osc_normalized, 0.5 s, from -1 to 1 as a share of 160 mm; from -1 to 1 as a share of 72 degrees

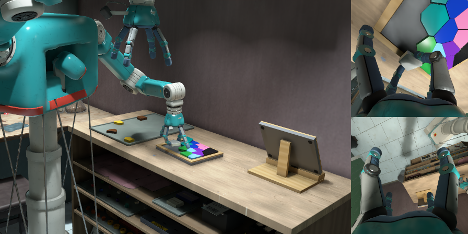R 523 -294 504, 0 0 -100, 0 100 0, 126, tips 0 -73 123, 72 0 123, 0 72 123, -72 0 123. L 378 357 60, 2 7 -100, 48 87 7, 31, tips 0 22 123, 83 0 117, 0 -23 123, -88 0 115. Base. Camera 985 -1274 676, -33 90 -28, 93 36 5

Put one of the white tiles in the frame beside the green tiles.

[0.003, 0.000, -0.001, 0.000, 0.000, 0.000, -1.00, 0.000, 0.000, 0.000, 0.000, 0.000, 0.000, 0.000, 0.000, 0.000, 0.000, 0.000, 0.000, 0.122, -0.033, -0.064, 0.003, -0.010, 0.127, 0.73, 0.000, 0.000, 0.000, 0.000, 0.000, 0.000, 0.000, 0.000, 0.000, 0.000, 0.000, 0.000, 0.000, 0.000, 0.000]
